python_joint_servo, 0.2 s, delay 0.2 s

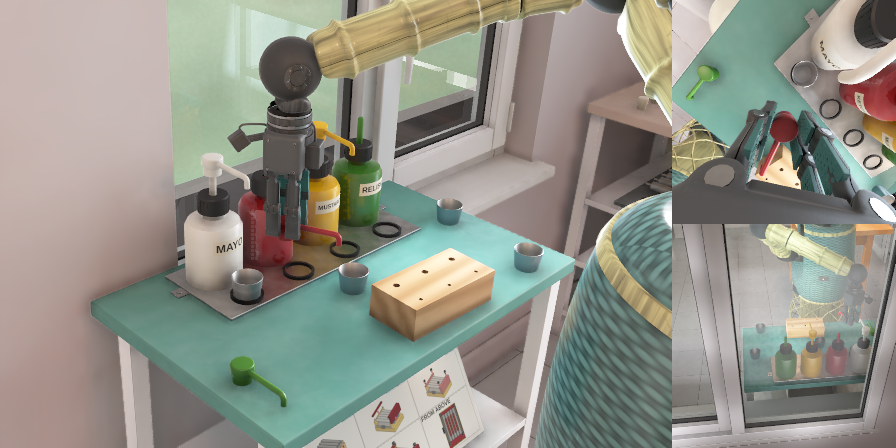R joints 126 13 64 99 -56 -71 29, 668 124 166, 0 0 -100, 68 -73 0, 30. Torso joints 453. Camera -298 719 751, 72 -51 -46, -56 -83 5
arm.servo_j([2.200, 0.227, 1.121, 1.723, -0.976, -1.245, 0.501])
arm.gripper.move(0.030)
torso.move(0.453)

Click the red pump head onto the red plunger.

arm.servo_j([2.219, 0.245, 1.099, 1.552, -0.924, -1.347, 0.505])
arm.gripper.move(0.022)
